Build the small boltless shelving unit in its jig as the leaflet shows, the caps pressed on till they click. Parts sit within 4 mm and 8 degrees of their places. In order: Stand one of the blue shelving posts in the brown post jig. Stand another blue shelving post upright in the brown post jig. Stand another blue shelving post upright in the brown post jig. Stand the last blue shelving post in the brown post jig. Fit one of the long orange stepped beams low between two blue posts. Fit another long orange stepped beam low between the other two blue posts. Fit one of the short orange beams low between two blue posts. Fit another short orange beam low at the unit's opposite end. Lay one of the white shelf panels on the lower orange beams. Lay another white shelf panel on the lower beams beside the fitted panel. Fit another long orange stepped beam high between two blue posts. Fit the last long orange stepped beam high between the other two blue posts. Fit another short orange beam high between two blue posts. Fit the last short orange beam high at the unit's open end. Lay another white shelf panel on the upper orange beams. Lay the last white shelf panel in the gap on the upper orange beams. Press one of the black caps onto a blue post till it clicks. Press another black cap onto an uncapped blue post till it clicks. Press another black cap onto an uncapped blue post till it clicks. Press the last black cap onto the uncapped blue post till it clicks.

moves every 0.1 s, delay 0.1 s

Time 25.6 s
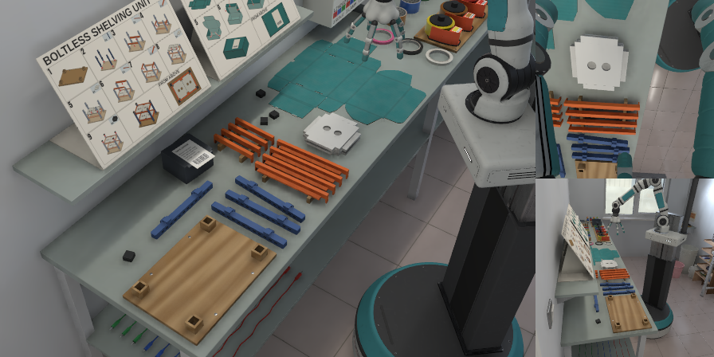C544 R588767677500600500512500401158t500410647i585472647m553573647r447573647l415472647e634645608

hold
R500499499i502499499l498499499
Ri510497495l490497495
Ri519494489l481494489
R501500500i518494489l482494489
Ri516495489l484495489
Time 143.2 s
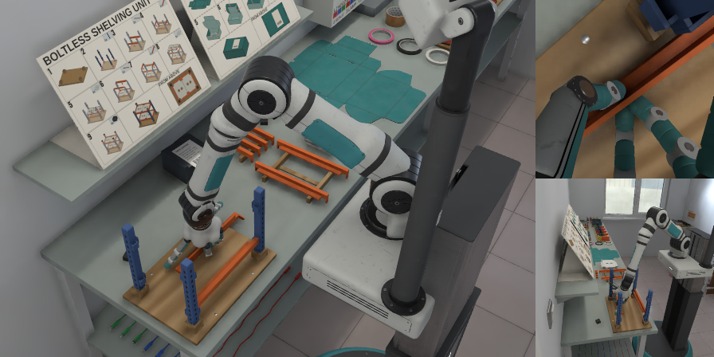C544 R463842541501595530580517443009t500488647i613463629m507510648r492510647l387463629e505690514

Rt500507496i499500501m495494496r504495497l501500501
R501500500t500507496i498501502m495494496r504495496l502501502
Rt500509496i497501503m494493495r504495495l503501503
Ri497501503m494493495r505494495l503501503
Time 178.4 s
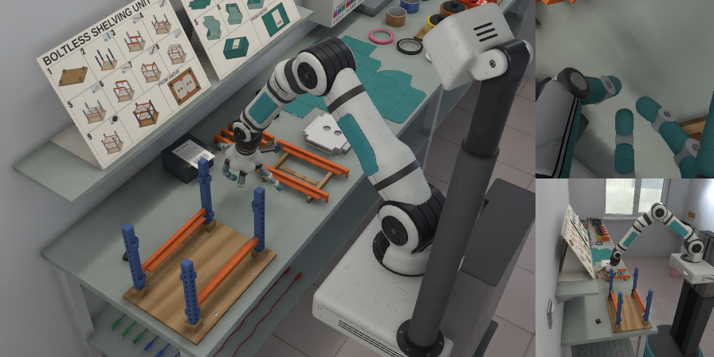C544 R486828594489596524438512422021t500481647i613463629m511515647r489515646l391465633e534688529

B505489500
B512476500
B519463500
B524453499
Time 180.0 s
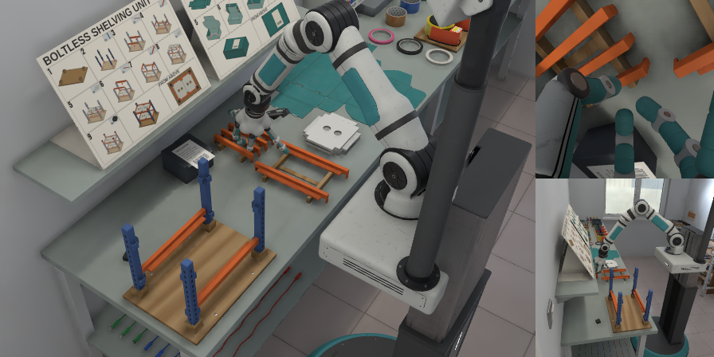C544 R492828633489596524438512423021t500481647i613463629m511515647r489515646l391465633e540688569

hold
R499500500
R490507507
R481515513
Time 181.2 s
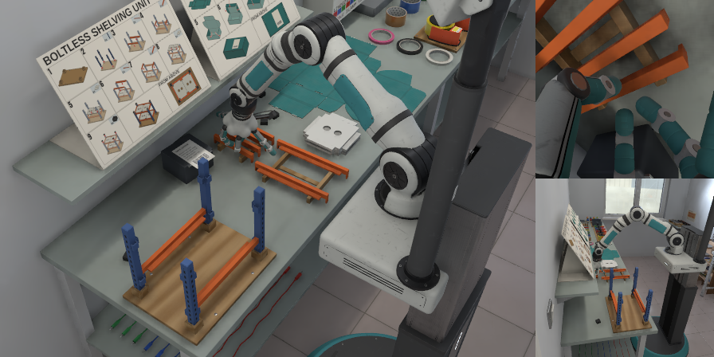C544 R482836640488596524438512423021t500481647i613463629m511515647r489515646l391465633e534699573

R502509500
R501510500
R501509500
R501506500
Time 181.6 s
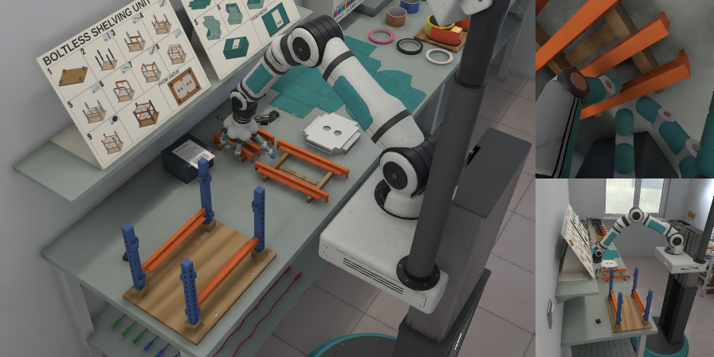C544 R482840640488596524438512423021t500481647i613463629m511515647r489515646l391465633e534702575

R501503500
R501501499
hold
hold
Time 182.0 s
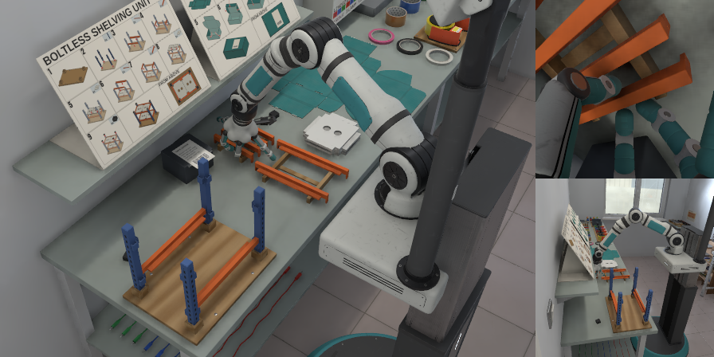C544 R482841640488596524438512423021t500481647i613463629m511515647r489515646l391465633e533703575

Rt500502500m498498500r501499500
Rt500505500m496496500r503496500
Rt500505500m496495500
Rt500505500m496495499r503496500
Rm496495499r503496500
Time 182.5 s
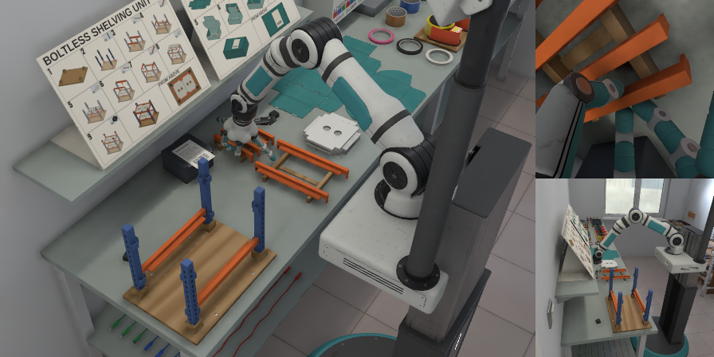C544 R482841640488596524438512423013t500485647i613463629m508511648r491512647l391465633e533703575

Rt500500499m499499499r503496500
Rt500512493i498501502m494491493r506492494l497499497
Rt500522485i496502504m489483487r511485487l500500499
Rt500530478i493502506m485478481r514480481l503501503
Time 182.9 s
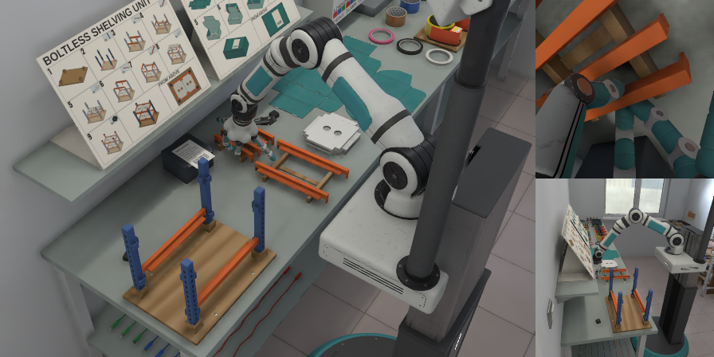C544 R482841640488596524438512423009t500486647i612463630m507510646r493510647l391465633e533703575

Ri493502506m486479483l505502504
Rt500527480i494502505r513481484l505502504
R501497500i494502505
R501495500i494502505m487479483l505501503
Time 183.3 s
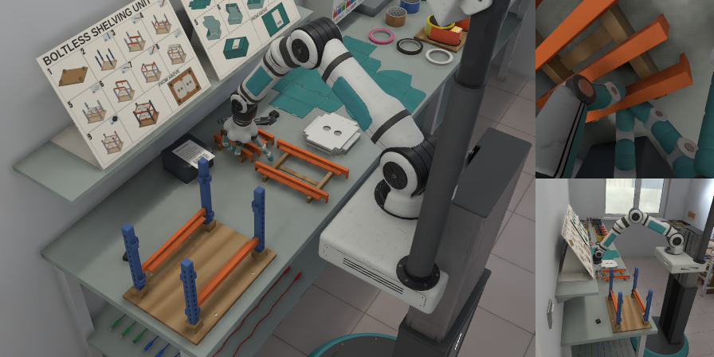C544 R482841640488596524438512422007t500488646i604466637m506510646r494509646l398467638e533703575

R501491499
R501488499
R500485500r512480483l504502503
R500484500l505502503
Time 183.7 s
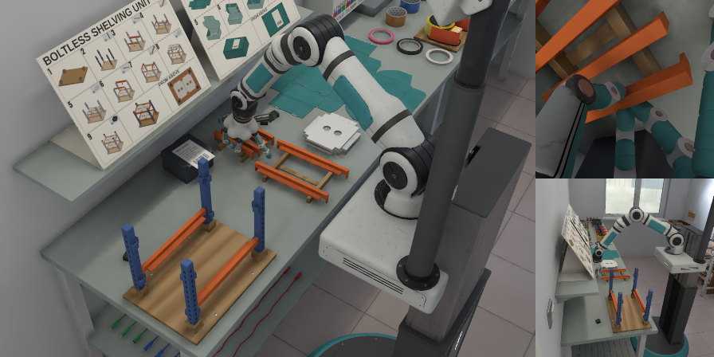C544 R482837640488596524438512422007t500488646i600467640m506509646r494509646l402468641e534700574

R501489500
Rm488478483l502500501
Rl502500501
hold
hold
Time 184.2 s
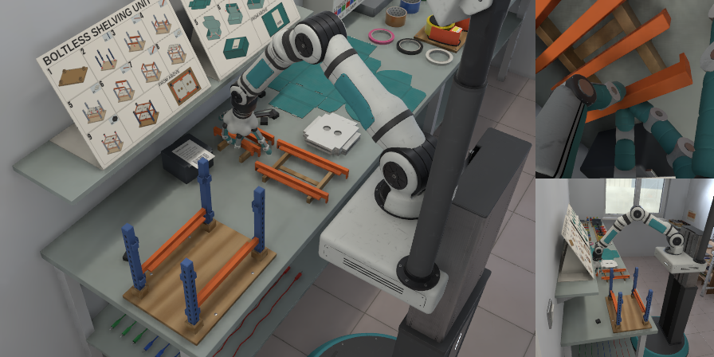C544 R482834640488596524438512423007t500488646i600468640m506509646r494509646l407469644e535698573

hold
R501499499
hold
R500499499
hold
R501499499
Rm489478484r511479483
R500495493500503500500
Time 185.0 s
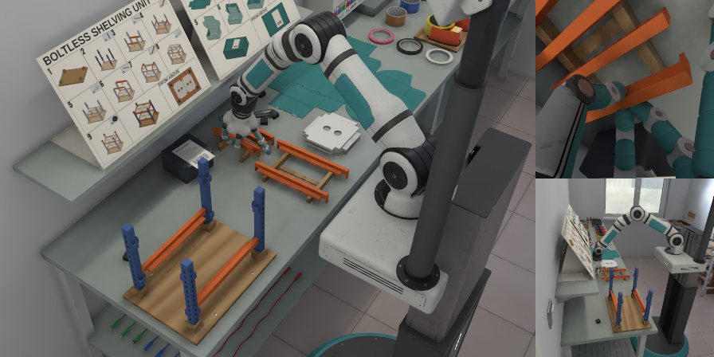C544 R482834640488596524438512422007t500488646i600468640m506509646r494509646l407469644e535698573

R498489481499508500500
R497485469499513500500
R498485461499515500500
R499488457499516500500
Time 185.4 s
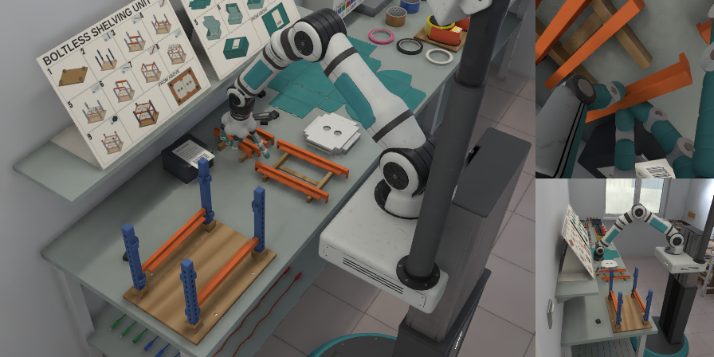C544 R482831633491597525430511430007t500488646i600468640m506509646r494509646l407469644e534694569

R499491456499517500500
R499495456499516501500
R498498455499515501500
R496504457500514501500
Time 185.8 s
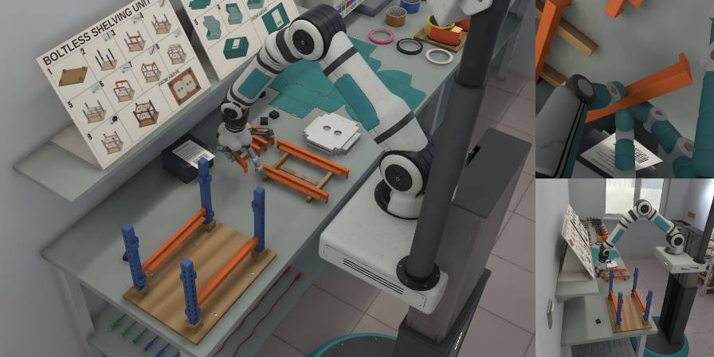C544 R481827612497597525414510450007t500488646i600468640m506509646r493509646l407469644e531685556

R492511461500512501500
R493520470500508501500m490478484
R496525484500504501500
R499524494
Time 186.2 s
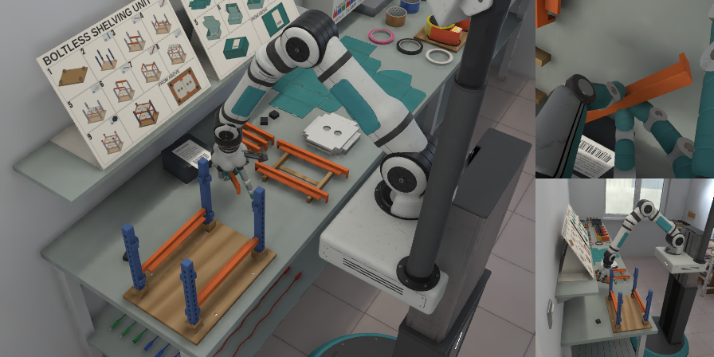C544 R478832598499597526408509463007t500488646i600468640m506509646r494509646l407469644e527686552

R500517499
R501510500
R501507500m491478484r510478483
R501505500
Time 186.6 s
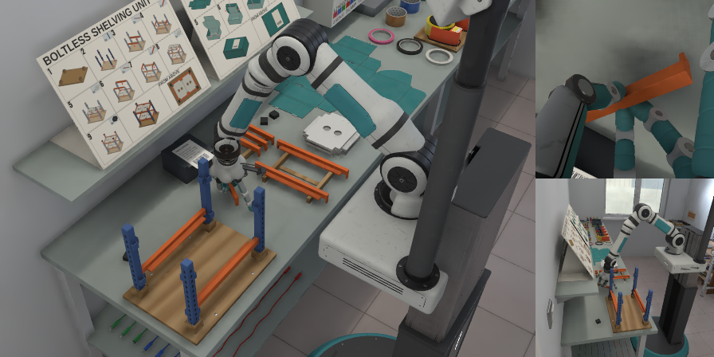C544 R478841596499597526407509464007t500488646i600468640m506509646r494509646l407469644e522693553

R501504500
hold
hold
hold
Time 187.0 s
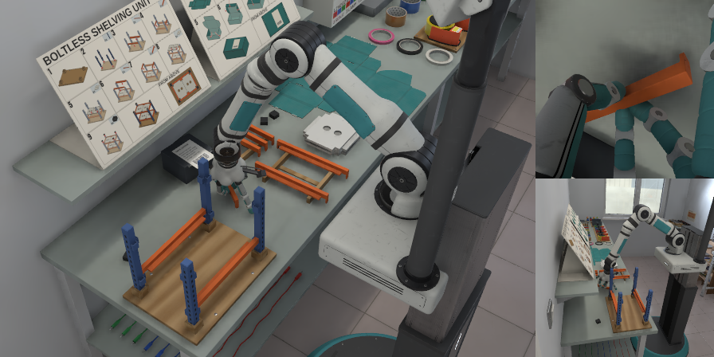C544 R477842596499597526407509464007t500487646i600468640m506509646r493509646l407469644e522693553

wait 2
Rt500515491m495488493r505488492
Rt500499500m500499500r500499500
Rm500501500r500501500
Rm501501500r500501500
Rt500501499r500501499
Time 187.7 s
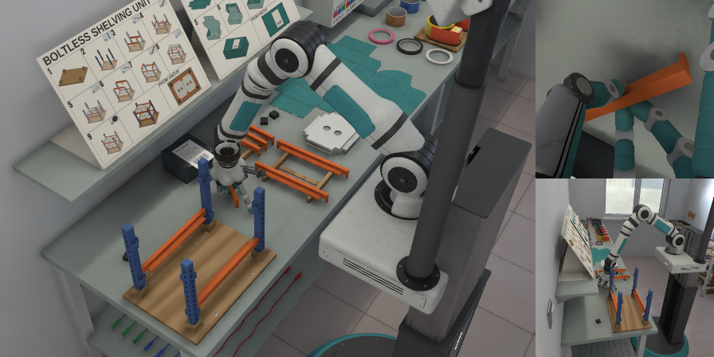C544 R477842596499597526407509464010t500485647i600468640m506510646r493510646l407469644e522693553

Rt500500499m501501499r499501499
Rt500498499m502502499r498502499
hold
Rt500498500r499501500
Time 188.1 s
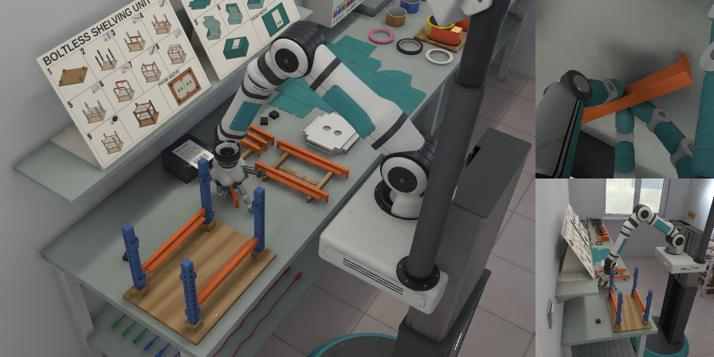C544 R477842596499597526407509464015t500484646i600468640m508512645r491512645l407469644e522693553

Ri504499497m502502501r499501501l493498496
Ri507498495r499501501l488497492
Rr499501501l488497492
Ri506498495l490497492
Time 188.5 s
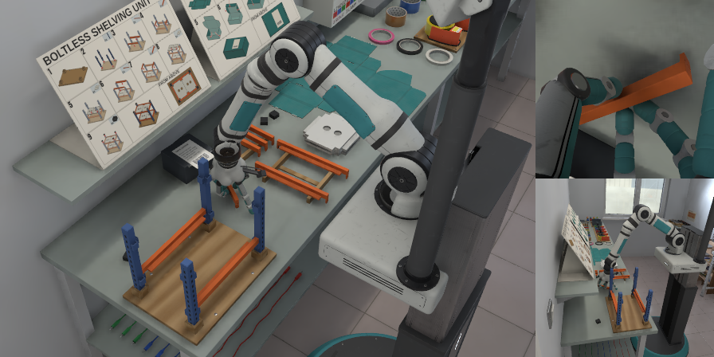C544 R477842596499597526407509464018t500482646i605466636m510514646r490513646l398467638e522693553

Rl490497492
R501500503497500500500i504499497
R500499507492500500500i504499497r500501500l495498495
R498499510488500500500i504499497l498499498
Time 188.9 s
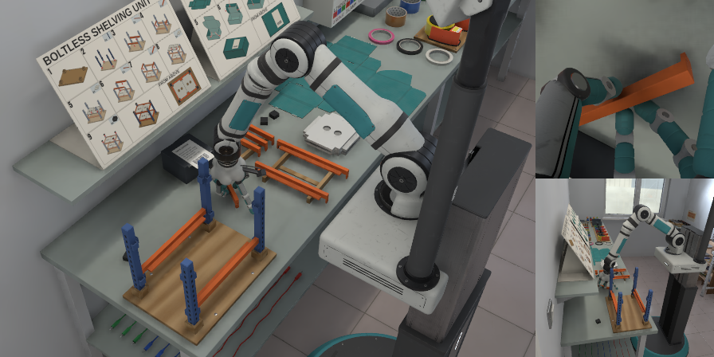C544 R477842597499598521407507464018t500482646i608465633m510514646r490514646l389464631e523694555

R497498511485500499500i504498496
R496498511484500500500
R497498507488500500500i503499497
Rm500499500r500499500
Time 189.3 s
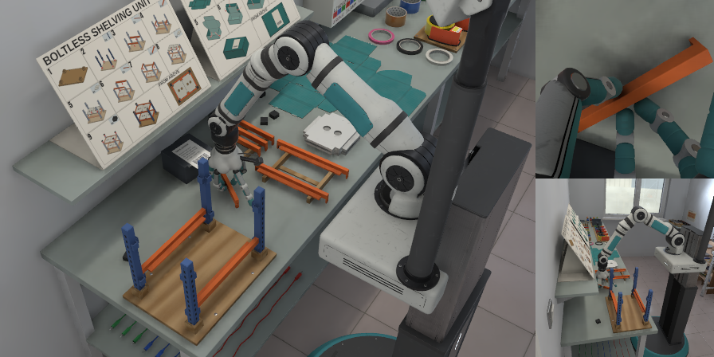C544 R475842601500600501407501463019t500482646i612463630m510514646r490514646l388463629e524698562

Rt500504500m498496500r502496500
R502500500500500501500
Rm497496500r503496500
Rt500500501m497496500r503496500
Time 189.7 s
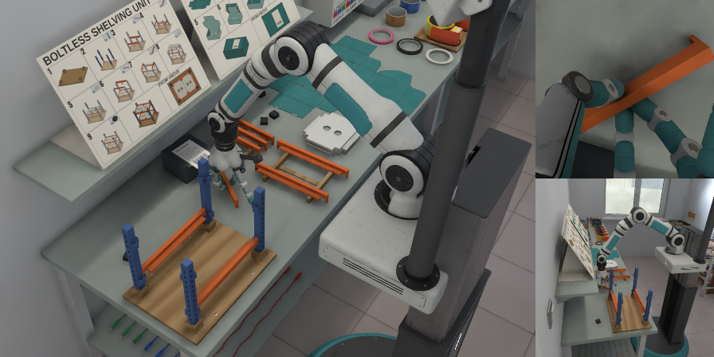C544 R475842601500600500407500463013t500485646i613463629m508511647r492511647l388463629e525699563

R501497500t500503498m498497498r502498498
R501495500t500515491i496501504m493490492r507490492l504501503
R501492500t500525482i494502505m488483485r512483485l506502505
R501489500t500527480i494502505m486481483r513481484l506502505
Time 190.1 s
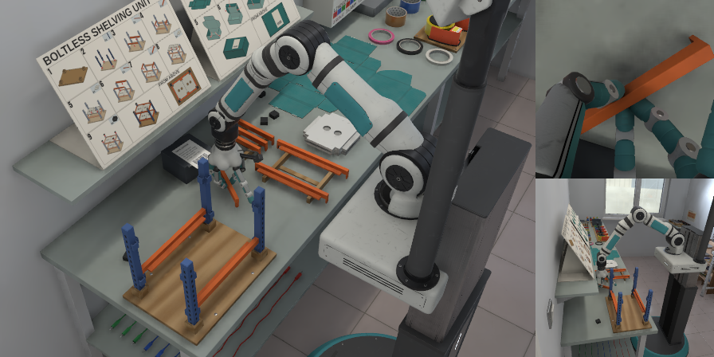C544 R475841601500600500407500463008t500487645i610464632m507509645r494509645l391464632e525698562

R501485500i494502505m487481484l506502505
R501484500i494502505l506502505
R502489500i494502505r512481485l506502504
Ri494502504l506502504
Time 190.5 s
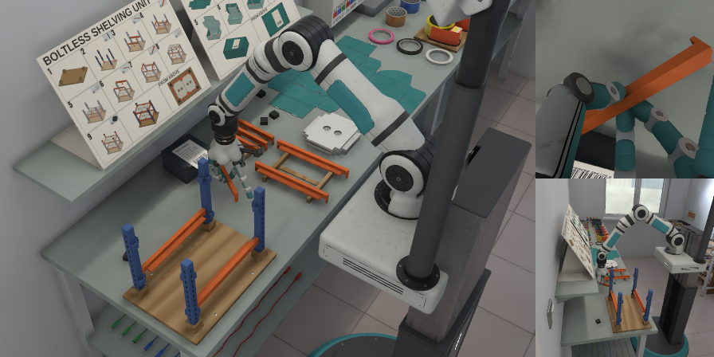C544 R475836601500600500407500463007t500488645i604466637m506509645r494509645l397466637e526694561

R501499500i494502504m488481485l506502504
Rr511481485l507502504
R501498498i495502503l507502504
R506492487500495500500l507502504
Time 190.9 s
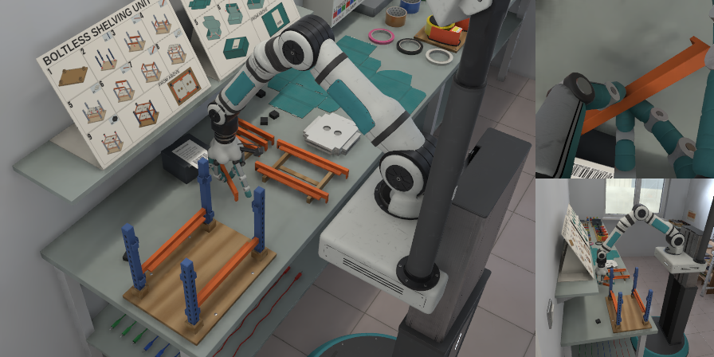C544 R475835601500600500407500463007t500488645i597469641m506509645r494509645l405469642e527694561

R511486474500490500500m489480484l506502503
R516479460500485500500i497501501
R519474451500481500500
R520472446500479500500i497501501
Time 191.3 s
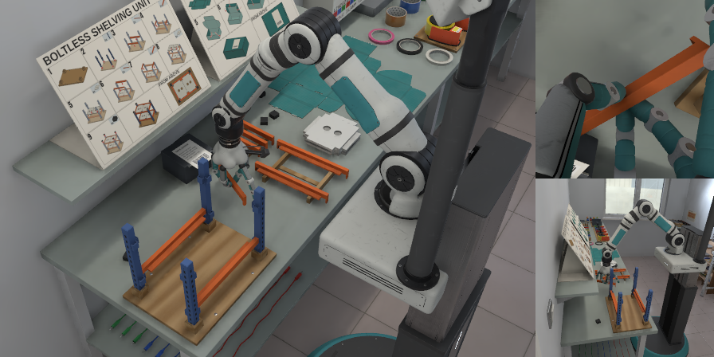C544 R481827586500600500417500445007t500487645i593470644m506509645r494509645l411471645e531682552

R519474445500479500500i496501502
R514478445500480499500
R508484445500481498500
R499496455500487499500
